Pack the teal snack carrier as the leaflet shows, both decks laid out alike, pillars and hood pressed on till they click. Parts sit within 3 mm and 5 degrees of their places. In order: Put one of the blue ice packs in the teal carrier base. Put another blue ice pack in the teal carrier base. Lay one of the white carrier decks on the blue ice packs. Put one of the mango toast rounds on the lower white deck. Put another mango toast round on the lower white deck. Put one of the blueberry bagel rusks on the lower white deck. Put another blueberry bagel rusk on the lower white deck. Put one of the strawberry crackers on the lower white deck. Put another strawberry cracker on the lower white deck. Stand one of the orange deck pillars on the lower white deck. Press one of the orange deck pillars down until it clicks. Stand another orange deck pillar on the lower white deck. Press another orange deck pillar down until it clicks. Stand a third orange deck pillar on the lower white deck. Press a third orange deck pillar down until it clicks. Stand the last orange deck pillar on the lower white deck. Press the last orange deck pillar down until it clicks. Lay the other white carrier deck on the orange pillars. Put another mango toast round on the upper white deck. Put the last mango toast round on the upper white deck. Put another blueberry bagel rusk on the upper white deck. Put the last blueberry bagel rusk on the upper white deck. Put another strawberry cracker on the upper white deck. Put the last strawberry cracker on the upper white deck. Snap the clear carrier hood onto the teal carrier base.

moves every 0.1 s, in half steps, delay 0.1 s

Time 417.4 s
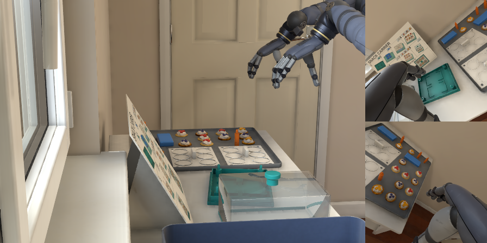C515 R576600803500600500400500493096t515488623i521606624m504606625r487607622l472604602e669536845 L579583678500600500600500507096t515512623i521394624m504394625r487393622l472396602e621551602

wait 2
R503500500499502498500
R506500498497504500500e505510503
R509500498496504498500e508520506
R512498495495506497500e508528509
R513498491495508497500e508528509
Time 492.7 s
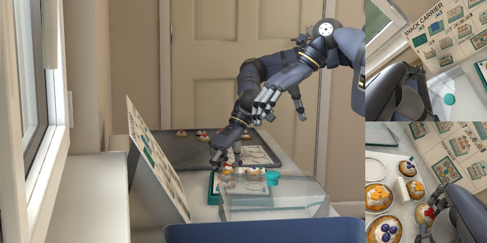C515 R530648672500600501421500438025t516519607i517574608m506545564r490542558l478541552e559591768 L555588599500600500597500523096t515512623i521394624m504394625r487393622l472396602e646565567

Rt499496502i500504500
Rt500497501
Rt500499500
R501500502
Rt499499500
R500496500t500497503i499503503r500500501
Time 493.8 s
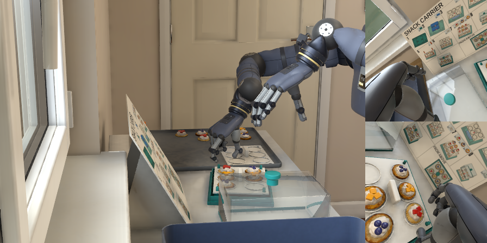C515 R529638678499600500420499439035t515513612i515582612m506544570r490540563l479539556e558587771 L555588598500600500597500523096t515512623i521394624m504394625r487393622l472396602e646565567

R490486601499508498500r500500502e526488588
R488496605500506500500l500500502e533488590
R488500605500506500500m500500501
R488502605502508499500
R488502605502508499500
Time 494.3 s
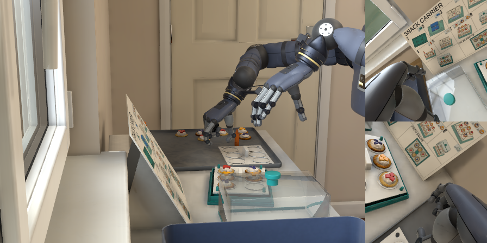C515 R526635708500600500416500446035t515513612i515582612m506543574r490540566l479539559e568582800 L555588599500600500597500523096t515512623i521394624m504394625r487393622l472396602e646565567

R489504607500506500500
R489502607500506500500
R488502605500508500500
R488502605500508500500e558478558
R488502605502506499500
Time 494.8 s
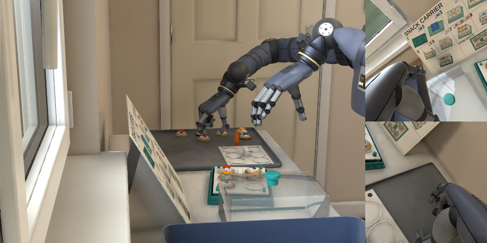C515 R522636738499600500412499452035t515513612i515582612m506543574r490540566l479539559e584578819 L555588599500600500597500523096t515512623i521394624m504394625r487393622l472396602e646565567

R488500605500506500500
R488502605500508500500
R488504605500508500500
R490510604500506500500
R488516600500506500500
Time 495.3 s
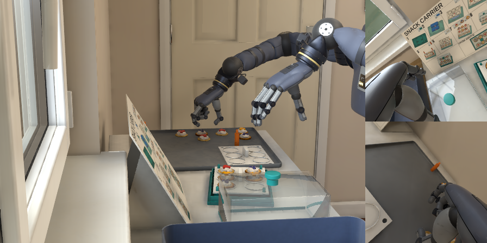C515 R519637764499600500410499457035t515513612i515582612m506543574r490540566l479539559e596575829 L555588599500600500597500523096t515512623i521394624m504394625r487393622l472396602e646565567

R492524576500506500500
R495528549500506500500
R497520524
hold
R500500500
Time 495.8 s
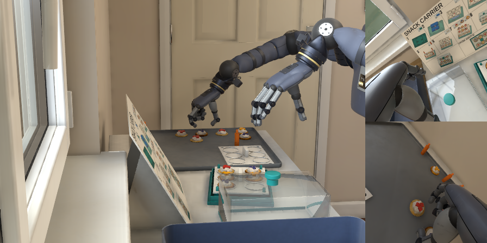C515 R517642779500600499408499461035t515513612i515582612m506543574r490540566l479539559e603574833 L555588599500600500597500523096t515512623i521394624m504394625r487393622l472396602e646565567

hold
R497500497
R474500485
R452500472
R446502468502500499500
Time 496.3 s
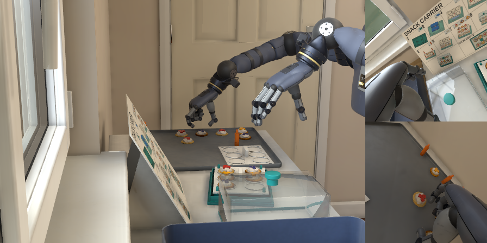C515 R512642776500600499408499461035t515513612i515582612m506543574r490540566l479539559e598576830 L555587599500600500597500523096t515512623i521394624m504394625r487393622l472396602e646565567

R452500472e451506471
R473498484
R490498495
hold
hold
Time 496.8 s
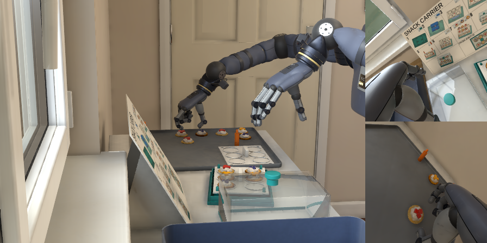C515 R505642772500600500408500461035t515513612i515582612m506543574r490540566l479539559e592577826 L555588599500600500597500523096t515512623i521394624m504394625r487393622l472396602e646565567

R490500495500498500500
R481500490
R485500492
hold
hold
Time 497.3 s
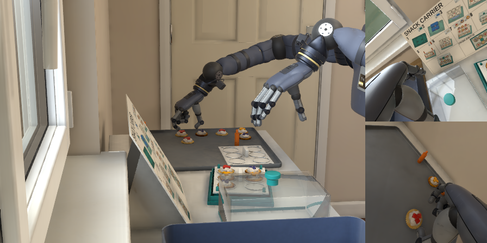C515 R502643770500600500408500460035t515513612i515582612m506543574r490540566l479539559e589577824 L555588599500600500597500523096t515512623i521394624m504394625r487393622l472396602e646565567

hold
R501524502
R500548500498502501500
R500550500
R500538500
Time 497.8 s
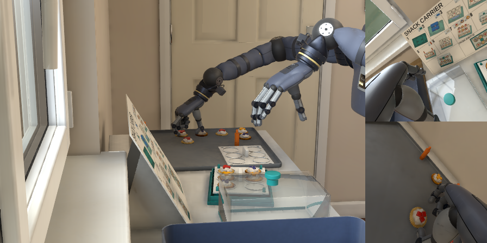C515 R502649770500600500408500461035t515513612i515582612m506543574r490540566l479539559e589579824 L555588599500600500597500523096t515512623i521394624m504394625r487393622l472396602e646565567

R500528500
R500522500t501504495i501496495
R500516500i501495495
R500512500t501504496i501495497
R501508502t500504498i500496499
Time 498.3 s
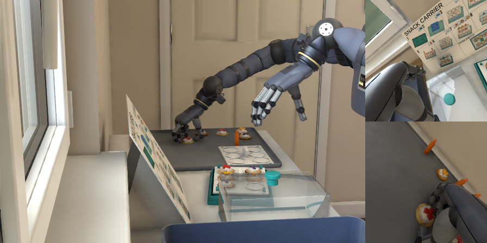C515 R502655770500600499408499461029t516516607i516577608m506543574r490540566l479539559e588582822 L555588599500600500597500523096t515512623i521394624m504394625r487393622l472396602e646565567

Rt500505499i500495500
Rt500505500i500495500
Rt500499500i500498500
R501504502t500501500i500498499
R501500502t500503499i500496498m500500497r500500497l500500497
R501490502
R501472502t500504499m500500497r500500497l501500497
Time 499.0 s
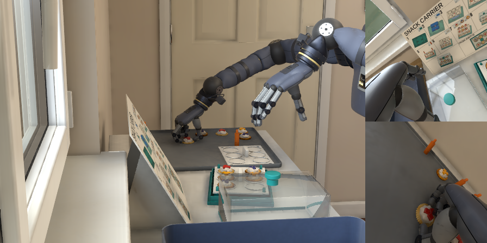C515 R502655770499600499408499461024t516519607i516573608m506544573r490540565l479539559e588582822 L555588599500600500597500523096t515512623i521394624m504394625r487393622l472396602e646565567

R502452499m500500497r500500497l501501498
R504434486500498500500m500500497l501501498
R509424471500496500500m500500497r500500497l500500498
R518436445500496500500m500500497l500500498e493478498
R526454420500494500500
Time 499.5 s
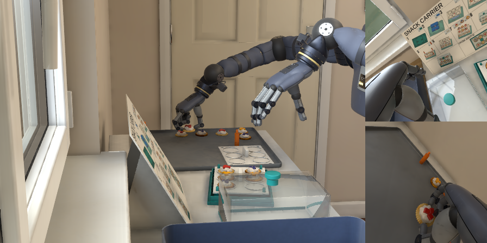C515 R504640766499600500409499460024t516519607i516574607m506544567r491540560l479540554e589577824 L555588599500600500597500523096t515512623i521394624m504394625r487393622l472396602e646565567

R531474404502494499500m500501498r499501498l500501498
R533490400502494499500
R534500399500494500500
R534502399499494498500r500502499
R534500399499494498500e456508456
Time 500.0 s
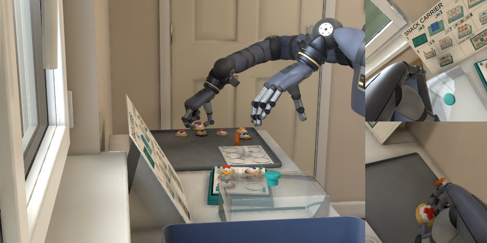C515 R513635740500600500411500454024t516519607i516574607m506545565r490541558l479541552e580579816 L555588599500600500597500523096t515512623i521394624m504394625r487393622l472396602e646565567

R534500399500494500500e455506451
R534502399500494500500e456512446
R534502399500494500500e455512439
R534502399498496501500e457512434
R534502399498496501500e459512427
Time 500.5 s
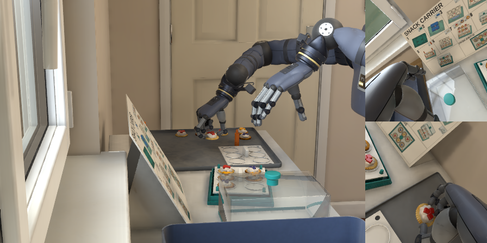C515 R523636712500600500414500450025t516519607i516574607m506545565r490542557l479541552e568582800 L555588599500600500597500523096t515512623i521394624m504394625r487393622l472396602e646565567

R536502401500494500500
R536500401500494500500
R534500399500494500500
R534502399500494500500e473508410
R534502399500494500500e478506408
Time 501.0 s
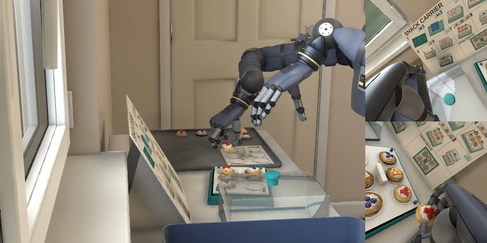C515 R533636684500600500416500445025t516519607i516574607m506545565r490542557l479541552e559585777 L555588599500600500597500523096t515512623i521394624m504394625r487393622l472396602e646565567

R533500400500494500500e484504405
R534502402498494501500e491506407
R536502401498494501500e497506405
R536506401500494500500e504510404
R531512404500496500500e510508407
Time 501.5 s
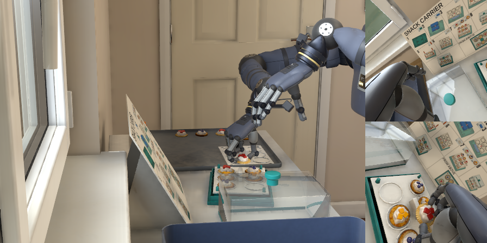C515 R543637657500600500419500441025t516519607i516574607m506545565r490542557l479541552e557587750 L555588599500600500597500523096t515512623i521394624m504394625r487393622l472396602e646565567

R525522425498496501500
R516526452
R509518479
hold
hold
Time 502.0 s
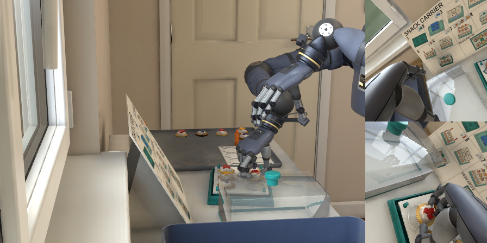C515 R548642642499600500421499439024t516519607i516574607m506545565r490542557l479541552e560589739 L555588598500600500597500523096t515512623i521394624m504394625r487393622l472396602e646565567

hold
R499512498
R499524498
R499526498
R498520501t500503499i500497499
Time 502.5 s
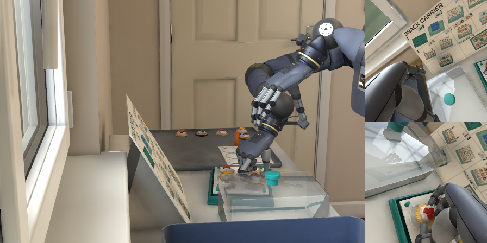C515 R547645642499600500421499439024t516519607i516574607m506545565r490542557l479541552e560592738 L555588599500600500597500523096t515512623i521394624m504394625r487393622l472396602e646565567

R501514502t500501500i500499500
R500508500t500499500i500501500
R500502500t499498501i500502500
Rt499496502i500504500
hold
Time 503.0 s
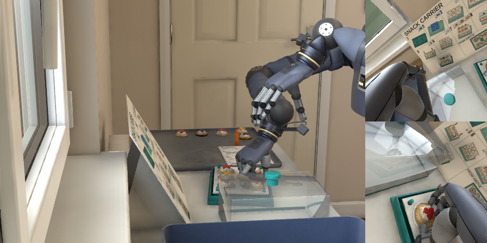C515 R547648642499600500421499439026t516518607i516575607m506545565r490542557l479541552e561593739 L555588599500600500597500523096t515512623i521394624m504394625r487393622l472396602e646565567

Rt499497501
hold
hold
R500474500t500498501
R500448500t501497501
R500440500t501500499m500499504r500500502l500499502e490462501
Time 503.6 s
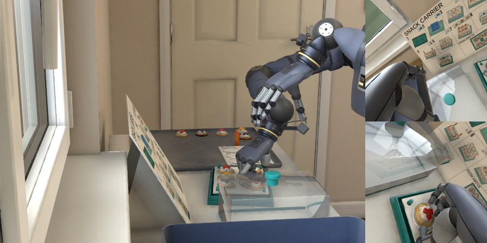C515 R547646642499600500421499439031t515515608i516578608m506545565r490542557l479541552e560592738 L555588599500600500597500523096t515512623i521394624m504394625r487393622l472396602e646565567

R501448502m500500506r500500504l500499504e491466502
R498468501i499501500m500500506r500499503l500499503
R500490500m500500505r500499502l501498503
Rr500498504l501499503
Rm500499502
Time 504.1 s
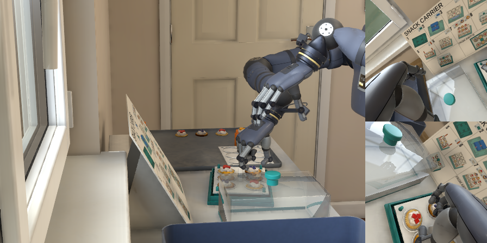C515 R547635642499600500421499439031t516515607i516579608m506544572r490542561l478539556e559586739 L555588599500600500597500523096t515512623i521394624m504394625r487393622l472396602e646565567

Rr500500501
Rt501498504i500503506m500500505r500501501l500500501
Rt502491512i502511514m499505522
Rt500482515i504520515m498527543
Rt497477511i505521509m499551544r500499501l500500501
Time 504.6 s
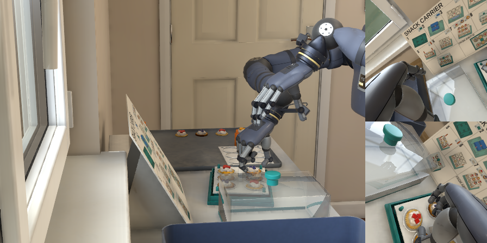C515 R547635642499600500421499439036t517512613i516584615m506543582r490541564l479539559e559586739 L555588599500600500597500523096t515512623i521394624m504394625r487393622l472396602e646565567

Rt499483505i505511504m500552527r500499501
Rt500491500i504502502m502537508r500499501
Rt500497499i503501500m502518500
Rm501507499
R495498504t499504501i501496500m500496499
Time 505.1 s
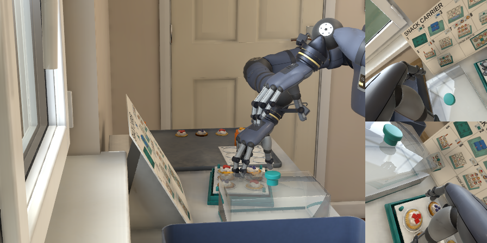C515 R547635642499600500421499439096t516489623i523603625m506604626r490540566l479539560e559586739 L555588599500600500597500523096t515512623i521394624m504394625r487393622l472396602e646565567

R480494523500502500500t500513501i500489501m500488500
R461490547500504500500t500516501i500487500m500488500
R444492567499508498500t500512500i500489500m500488500
R433494579500510497500t500511500i500489500m500488500
R429498583502510499500t500513500i500488500m500488500e494488569
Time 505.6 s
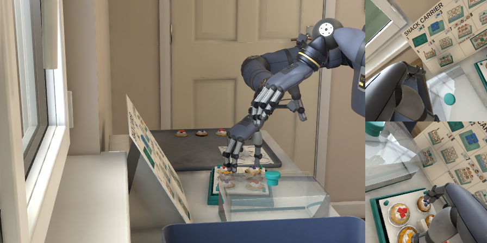C515 R539634651499600499419499442072t515504624i524590625m506592625r490540566l479539560e557585747 L555588598500600500597500523096t515512623i521394624m504394625r487393622l472396602e646565567

R426500582500510500500t500513500i500488500m500488500
R429500583500510500500t500511500i500488500m500488500
R429500583500510500500t500509500i500489500m500488500
R427500584500510500500t500507500i500495500m500495500
R427500584500510500500t500503500i500497500m500496500e506488553
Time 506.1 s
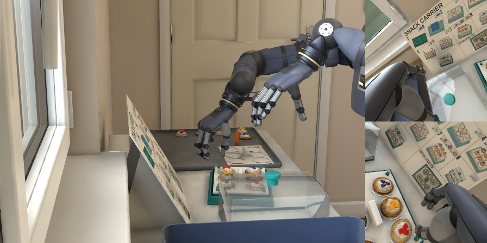C515 R517633676500600500413500450033t515522625i524570626m506571625r490540566l479539560e557584769 L555588599500600500597500523096t515512623i521394624m504394625r487393622l472396602e646565567

R429500583500510500500t500500499i500498500m500499500
R429498583501510502500t500504499i500496499m500496499r500501499l500501499
R429500583500510500500t500502500i500499500m500499500r500501500l501500500
R429500583500510500500t500506499i500498499m500498499r500500498l501500498
R429502583500510500500t500499500i500502500m500501500r500500501l500500501
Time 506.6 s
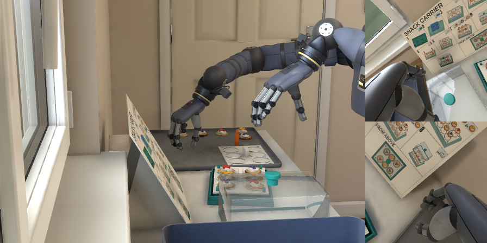C515 R499633696500600500409500458026t515526624i524567625m506568625r490541565l479539559e559582779 L555588599500600500597500523096t515512623i521394624m504394625r487393622l472396602e646565567

R429500583500510500500
R430500581500510500500m500501501l500500501e502490511
R427498581501510502500t500499501
R427498581501510502500
R432502580500510500500
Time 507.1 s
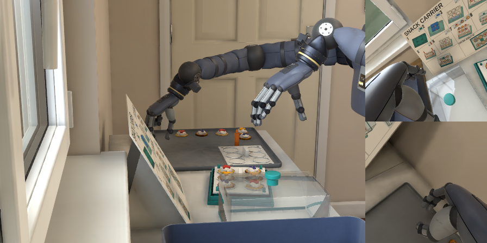C515 R479633719500600500406500467028t515525624i524569625m506569625r490541566l479539560e560581783 L555588599500600500597500523096t515512623i521394624m504394625r487393622l472396602e646565567

R443500568500508500500
R458500549501506502500
R477500525
hold
R500498500
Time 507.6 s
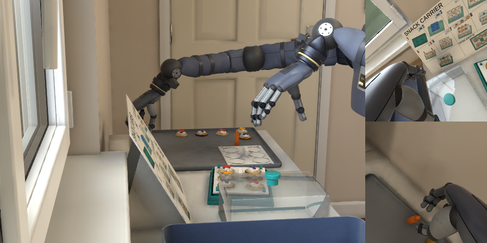C515 R465633734501600500404501473028t515525625i524569625m506569625r490541566l479539560e559581779 L555588599500600500597500523096t515512623i521394624m504394625r487393622l472396602e646565567

hold
hold
hold
R500522500
R500542500500502500500
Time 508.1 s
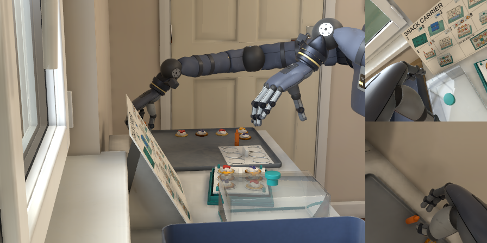C515 R465635734500600500404500473028t515525625i524569625m506569625r490541566l479539560e559582779 L555588599500600500597500523096t515512623i521394624m504394625r487393622l472396602e646565567

R500546500
R499538498t500505500i500497501m500495500
R500528500t500506500i500490501
R501518502t500506500i500493500m500495500
R500510500t500505500i500493500m500494500
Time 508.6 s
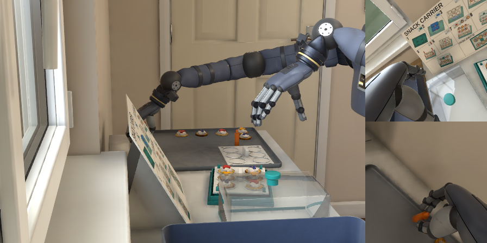C515 R465644734500600500404500473017t515531625i524561626m506564626r490541566l479539560e559586777 L555588599500600500597500523096t515512623i521394624m504394625r487393622l472396602e646565567

R500504500t500505499i500496499m500497499
Rt501516495i499491497m500492497r500500498l500500498
Rt500503499i500497499m500498499r500499500l501500500
Rt501507498i499495499m500496499r500500498l500500499
Rt502512496i498493498m500494498r500500497l500500497
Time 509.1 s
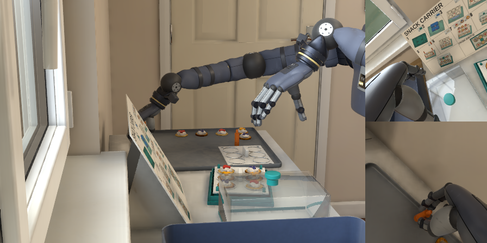C515 R465645734500600500404500473009t515535624i524558625m506560625r490540565l479539559e559587776 L555588599500600500597500523096t515512623i521394624m504394625r487393622l472396602e646565567

R500496500t501511496i499494498m500495498l501500497
R502474499500498500500t501509497r500500497
R505450493498496501500t501507498i499496499m500496499r500500497l501501498e499474517
R518438469498492501500m500497499l500500498e500470518
R534442442500488500500t501505499i499497499r500500497l500500498e499474511
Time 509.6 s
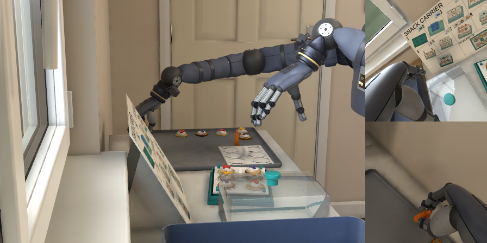C515 R467636731500600500404499470008t515535624i524558626m506559625r491540560l479540554e559582779 L555588599500600500597500523096t515512623i521394624m504394625r487393622l472396602e646565567

R544460420500486500500t501504499m500498499r499501498l500501498e498484501
R551480409500486500500i500497499l500501499e495490491
R554494403500486497500t501504499i500498499r499501500l500501500
R554500403500486497500r500501501l500500501
R555502402500486500500
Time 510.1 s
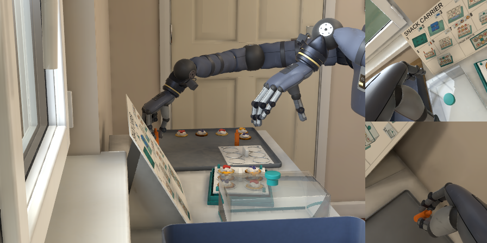C515 R481631707500600500409500458009t515534624i524558625m507559625r490541559l478541553e558580776 L555588599500600500597500523096t515512623i521394624m504394625r487393622l472396602e646565567

R555502402500486500500t501505499
R554502403499486498500t501504499e492500457
R554502403499486498500r500500501e493496456
R554500403500486500500t500504499l501500501
R554502403500486500500
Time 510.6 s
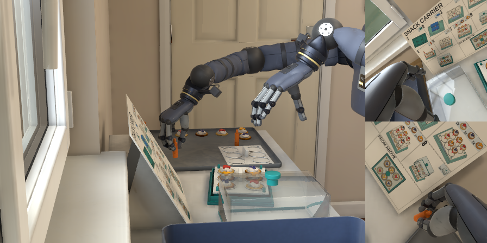C515 R496631680500600500416500446009t516534624i524558625m507559625r490542560l479540554e556581764 L555588599500600500597500523096t515512623i521394624m504394625r487393622l472396602e646565567

R554502403498486501500
R554502403498486501500
R554500403500486500500e502496432
R554500403500486500500e505494429
R554500403500486500500e511500427
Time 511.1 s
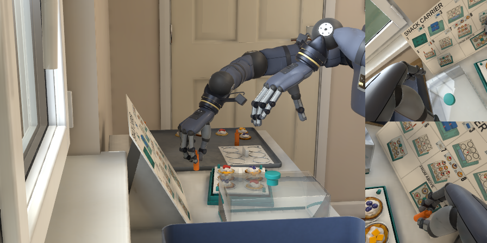C515 R509632656500600500423500437009t515534624i524558625m507559625r490542560l479540555e556582750 L555588599500600500597500523096t515512623i521394624m504394625r487393622l472396602e646565567

R554502406500486500500e515504426
R544502422500488500500e516498439
R533502443498492501500
R518500469497496500500
hold
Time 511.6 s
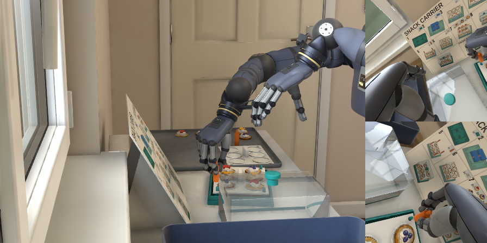C515 R522632636500600500430500429009t515534624i524558625m507559625r490542560l479540555e560581732 L555588598500600500597500523096t515512623i521394624m504394625r487393622l472396602e646565567

hold
hold
hold
hold
R503502500500500506500
R504506502499500508500
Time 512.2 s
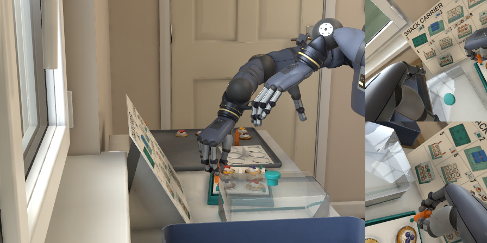C515 R522632635500600499430500429009t515534624i524558625m507559625r490542560l479540555e560582731 L555588599500600500597500523096t515512623i521394624m504394625r487393622l472396602e646565567

R504510502
R501508502
R500510500
R500512500
R502512499
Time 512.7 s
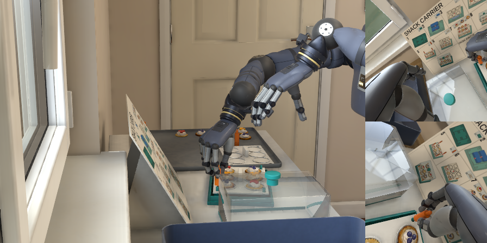C515 R522635636497600499430497429009t515534624i524558625m507559625r490542560l479540555e560583732 L555588599500600500597500523096t515512623i521394624m504394625r487393622l472396602e646565567

R500510500498500501500
R500510500
R501508502
hold
hold
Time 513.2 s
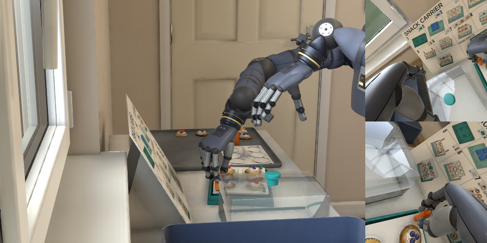C515 R522637635496600498430496429009t515534624i524558625m507559625r490542560l479540555e561585732 L555588599500600500597500523096t515512623i521394624m504394625r487393622l472396602e646565567

hold
Rt501502500i500499500m500499500
Rt500501500i500499500m500499500
Rt500499500i500502500m500502500
Rt500497500i500503500m500503500
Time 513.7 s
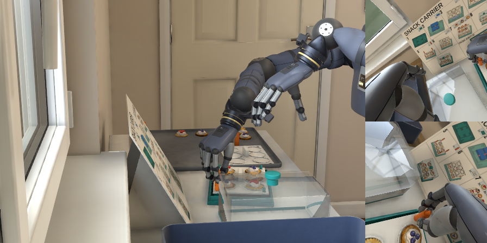C515 R522638635496600498430496429010t516533625i525558626m507559625r490542560l479540555e561585732 L555588599500600500597500523096t515512623i521394624m504394625r487393622l472396602e646565567

Rt500496500i500504500m500504500
Rt500494500i500508500m500506500r500500501l500500501
Rm500505500r500499503l500500502
Rr500498503
Ri499501500r500499503l500500502
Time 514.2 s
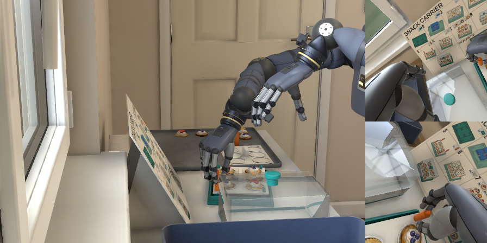C515 R522638635496600498430496429024t515527625i524567625m507566625r490541562l479540556e561585732 L555588599500600500597500523096t515512623i521394624m504394625r487393622l472396602e646565567

Rr500500502
R500492500r500500502l500500502
R500476500
R500460500502500499500l500499501
R500452500503500495500
R491460492505500493500l500499501
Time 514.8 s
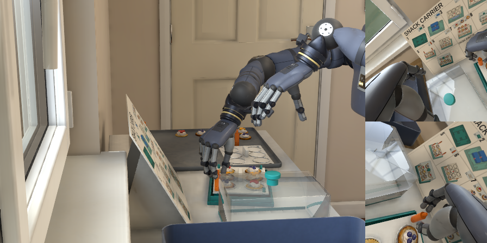C515 R522633635497600498430496429025t515526625i524567625m507567625r490540566l478540559e560582732 L555588599500600500597500523096t515512623i521394624m504394625r487393622l472396602e646565567

R479480479
R478498477
R488510489l501500500
R497516500
R500520503
